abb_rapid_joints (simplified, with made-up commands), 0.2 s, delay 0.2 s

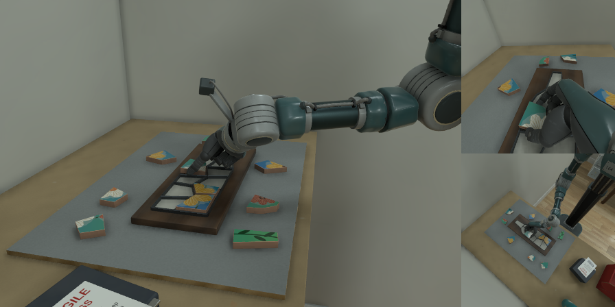R joints 4 12 -26 89 -40 -74 139, 538 -200 42, 68 1 -73, 0 -100 -2, 29, tips 15 16 124, 15 74 125, 6 45 63, -10 43 56, -22 42 51. Torso joints 800. Base. Camera 276 502 354, 24 -90 -36, -97 -26 0
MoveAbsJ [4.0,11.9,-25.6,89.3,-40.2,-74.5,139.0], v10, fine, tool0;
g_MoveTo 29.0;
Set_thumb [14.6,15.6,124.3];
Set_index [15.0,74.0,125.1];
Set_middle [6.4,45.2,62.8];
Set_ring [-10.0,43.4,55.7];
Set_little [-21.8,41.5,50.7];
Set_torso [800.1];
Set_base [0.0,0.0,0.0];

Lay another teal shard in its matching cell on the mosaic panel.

MoveAbsJ [4.1,11.8,-25.4,89.3,-40.2,-74.7,139.1], v10, fine, tool0;
g_MoveTo 27.3;
Set_thumb [14.6,14.6,124.3];
Set_index [15.4,75.1,125.2];
Set_middle [6.4,44.9,63.2];
Set_ring [-10.1,43.6,55.6];
Set_little [-21.3,41.0,51.2];
Set_base [-0.2,0.0,0.0];
